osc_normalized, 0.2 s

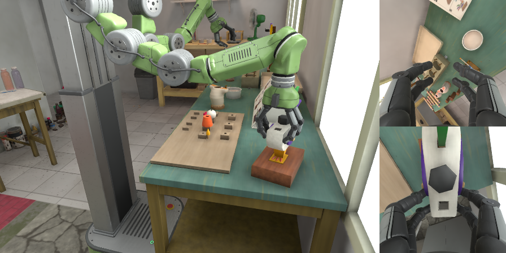R 657 -202 148, 0 0 -100, 93 -36 0, 59, tips 19 -36 146, 18 39 146, -18 31 146, -18 -28 146. L 387 626 321, 49 30 -82, -70 -43 -57, 40, tips 18 28 146, 18 -28 147, -18 -28 146, -18 28 146. Base. Camera 611 -918 490, -27 87 -41, 96 28 -4

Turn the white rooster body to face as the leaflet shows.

[0.003, -0.001, 0.000, 0.000, -0.002, -0.017, 0.30, 0.000, 0.000, 0.000, 0.000, 0.000, 0.000, 0.000, 0.000, 0.000, 0.000, 0.000, 0.000, -0.001, 0.002, -0.001, 0.000, 0.000, 0.000, 0.36, 0.000, 0.000, 0.000, 0.000, 0.000, 0.000, 0.000, 0.000, 0.000, 0.000, 0.000, 0.000, 0.000, 0.000, 0.000]
